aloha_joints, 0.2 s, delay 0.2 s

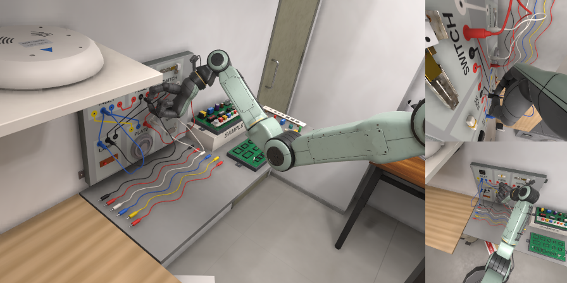R joints -27 43 78 45 -96 134, 632 503 287, -3 100 -6, -8 -7 -99, 0, tips 22 41 129, 25 66 131, 8 53 80, -13 51 71. Torso joints 732. Base. Camera -302 610 790, 78 -29 -55, -26 -96 13
[-0.474, 0.759, 1.369, 0.791, -1.677, 2.339, 0.00, 0.022, 0.041, 0.129, 0.025, 0.066, 0.131, 0.008, 0.053, 0.080, -0.013, 0.051, 0.071, 0.732, 0.000, 0.000, 0.000]

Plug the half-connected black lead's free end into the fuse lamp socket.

[-0.474, 0.775, 1.333, 0.790, -1.662, 2.325, 0.00, 0.022, 0.045, 0.128, 0.025, 0.063, 0.129, 0.008, 0.053, 0.080, -0.013, 0.051, 0.071, 0.732, 0.000, 0.000, 0.000]
